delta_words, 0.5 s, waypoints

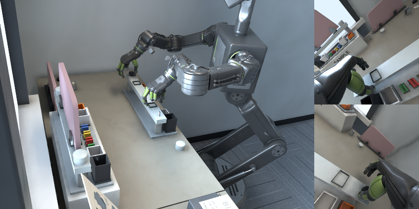R -82 752 1472, -1 100 0, -92 -1 -39, 52, tips 13 7 125, 24 74 125, 6 75 126, -10 40 66, -21 39 60. L 60 739 1202, 1 100 0, 93 -1 37, 58, tips 15 -10 125, 23 -83 126, 6 -83 126, -10 -40 66, -22 -39 59. Base. Camera 879, 5 53 85, 99 -10 0

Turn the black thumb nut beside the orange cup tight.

R left 15 down 1 away 25 tipaway 0 close 16t504516499m500501500r500500500l500500500 L left 1 down 1 near 1 open 1t500500500i500499500m500500500l500500500 B500500501
